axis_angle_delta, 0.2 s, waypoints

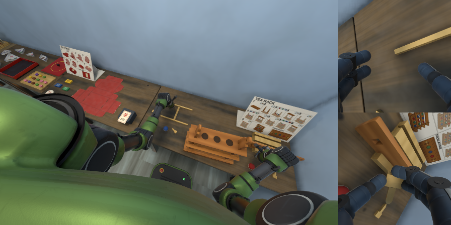R 462 -517 932, 58 -36 -73, 57 -46 68, 12, tips 0 -19 145, 12 5 145, -12 16 147. L 684 230 867, 62 26 -74, -30 -79 -54, 63, tips 0 41 145, 12 -40 147, -12 -40 147. Base. Camera 98 22 1720, 48 17 -86, 33 -94 0

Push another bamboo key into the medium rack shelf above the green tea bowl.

right position: -0.3 1.0 2.1; rotation: 0.43 -0.15 -0.89 19.1; gripper: 0.0; thumb: 0.0 0.5 -0.2; index: 0.0 -0.2 -0.1; middle: 0.0 -0.8 -0.3
left position: 0.0 0.0 0.0; thumb: 0.0 0.0 0.0; index: 0.0 -0.1 0.0; middle: 0.0 0.0 0.0
base: 0.0 0.0 0.0
